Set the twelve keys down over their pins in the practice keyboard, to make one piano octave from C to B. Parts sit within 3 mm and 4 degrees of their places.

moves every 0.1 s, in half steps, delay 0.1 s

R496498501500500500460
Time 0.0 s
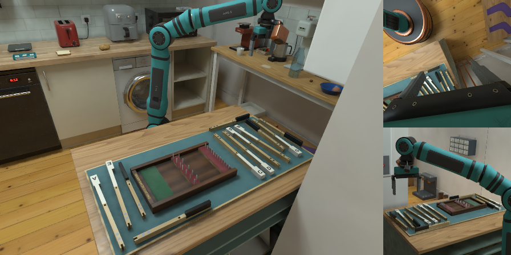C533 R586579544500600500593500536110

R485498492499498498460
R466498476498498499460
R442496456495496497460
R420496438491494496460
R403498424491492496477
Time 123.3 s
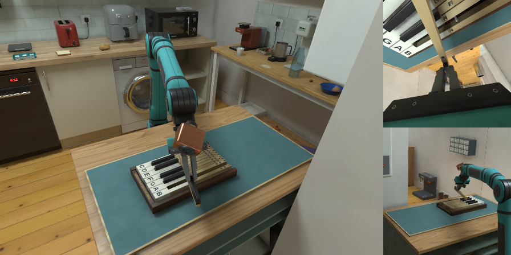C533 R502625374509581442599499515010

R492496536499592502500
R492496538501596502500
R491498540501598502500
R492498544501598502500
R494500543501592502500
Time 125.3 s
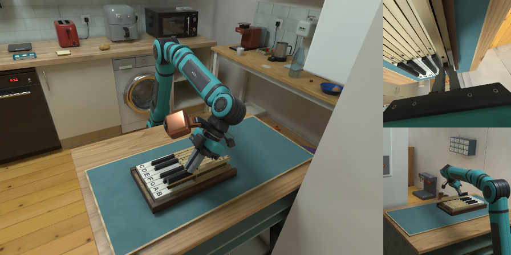C533 R499630388450581469553500415010

hold
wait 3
R498500501
R498504501
R498510501
R499512502
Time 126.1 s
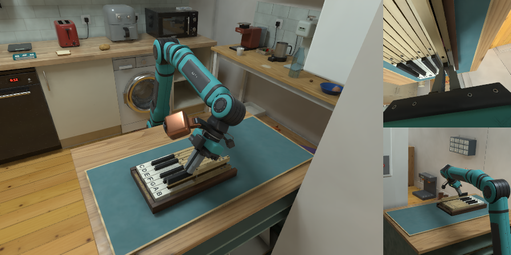C533 R499631388450581469553500415010

R499512502
R499510502
R501510502
R501512502
R501514502
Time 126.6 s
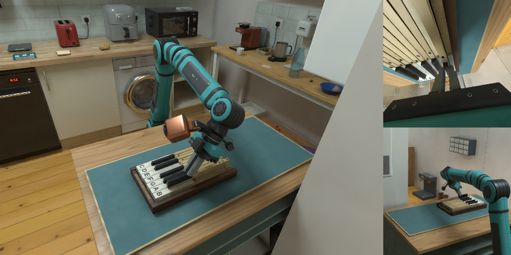C533 R499634388450581469553500415010

R499514502
R499512502
R499510502
R499506502
hold
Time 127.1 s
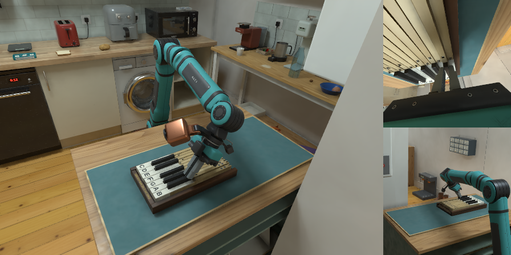C533 R499637388450581469553500415010

hold
hold
R500498500500500500510
R500498500500500500509
R501494502
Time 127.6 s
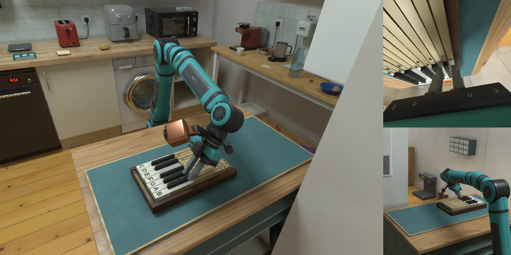C533 R499637388450581469553500415019

R499472504
R502446508
R513422525501500498500
R530414548503500495500
R549418576504500493500
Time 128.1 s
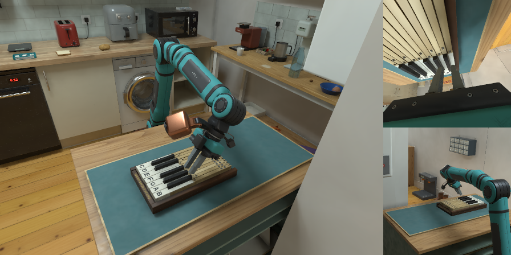C533 R501627391451582470553500415019

R562428594505500490500
R573438608507500490500
R576444613507500488500
R577446615507500488500
R576448613507500488500
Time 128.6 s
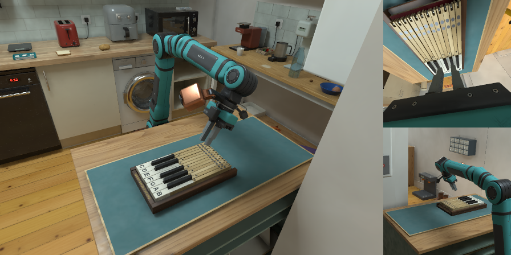C533 R515614412457586473553499415019

R570452607507500490500
R563458596507500490500
R552464579506500492500
R541470563506500492500
R529480544
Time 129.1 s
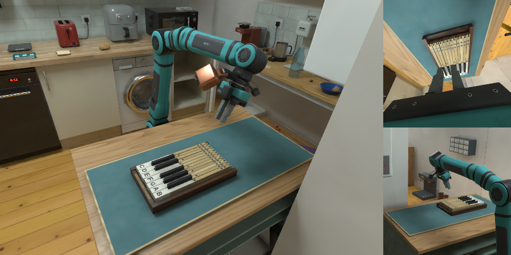C533 R528605431463590476553500415019

R519486530
hold
R503494510
hold
hold
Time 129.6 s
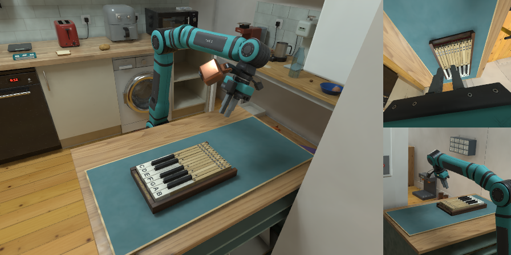C533 R530604435464590477553500415019

hold
hold
hold
hold
hold
